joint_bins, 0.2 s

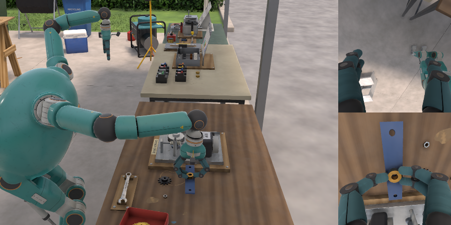R joints 106 86 -74 57 99 -97 -168, 555 -542 59, -7 1 -100, -96 27 7, 18, tips 0 -19 129, 12 15 131, -12 16 130. L joints 72 134 -33 99 -53 99 -85, 349 498 238, 0 0 -100, 0 -100 0, 126, tips 0 75 145, 12 -74 147, -12 -74 147. Torso joints 352. Base. Camera 240 -1543 829, 21 88 -44, 97 -23 0

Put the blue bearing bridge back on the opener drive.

147 126 130 121 122 108 129 6 128 128 128 128 128 128 128 128 128 128 128 128 128 128 128 128 255 128 128 128 128 128 128 128 128 128 128 128 128 128
